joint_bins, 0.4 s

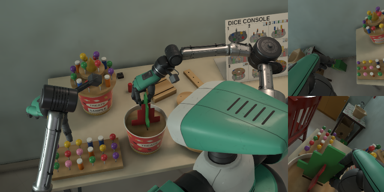R joints 129 54 -101 114 113 -52 1, 486 -59 196, -8 11 -99, 53 84 5, 0, tips 15 37 124, 24 51 125, 6 52 125, -10 43 56, -22 42 51. L joints 132 66 -56 105 93 -115 39, 423 299 436, 0 0 -100, -100 0 0, 96, tips 15 12 123, 21 -106 124, 4 -106 125, -13 -107 122, -28 -104 102. Torso joints 143. Base. Camera -137 486 1126, 51 -45 -73, -66 -75 0

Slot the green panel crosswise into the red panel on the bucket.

124 129 126 130 124 132 128 0 128 128 128 128 128 128 128 128 128 128 128 128 128 128 128 128 128 128 128 128 128 128 255 128 128 128 128 128 128 128 128 128 128 128 128 128 128 128 128 128 128 128
